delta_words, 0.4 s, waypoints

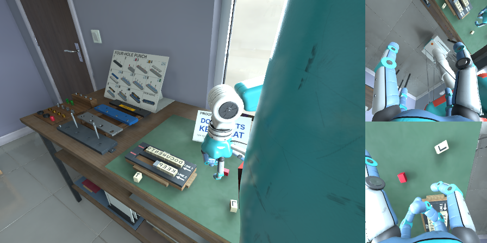R 92 378 341, -1 100 1, -99 -1 -13, 73, tips 0 -104 100, 22 0 123, 0 -17 79, -22 0 123. L -203 -11 104, 0 100 0, 50 0 87, 126, tips 0 73 123, 73 0 123, 0 -73 123, -73 0 123. Base. Head -60 32. Camera 466, 0 53 85, 100 0 0

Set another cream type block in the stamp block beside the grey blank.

R right 123 down 7 near 38 ccw 26 close 1t500499500i500500500m500500500 L right 0 B500500500
